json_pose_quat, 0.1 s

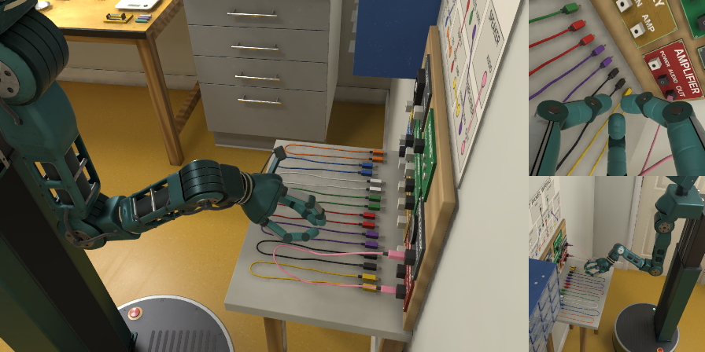R 487 12 84, 84 -14 -53, 9 -92 39, 12, tips 0 -15 151, 12 7 151, -12 7 150. Camera 447 -539 746, -6 72 -69, 100 3 -6
{"arm": {"position": [0.487, 0.012, 0.084], "rotation": [0.152, 0.864, 0.134, 0.461], "gripper": 0.012, "thumb": [0.000, -0.015, 0.151], "index": [0.012, 0.007, 0.151], "middle": [-0.012, 0.007, 0.150]}}

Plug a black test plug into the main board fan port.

{"arm": {"position": [0.523, 0.006, 0.060], "rotation": [0.167, 0.863, 0.142, 0.455], "gripper": 0.011, "thumb": [0.000, -0.015, 0.152], "middle": [-0.013, 0.008, 0.151]}}
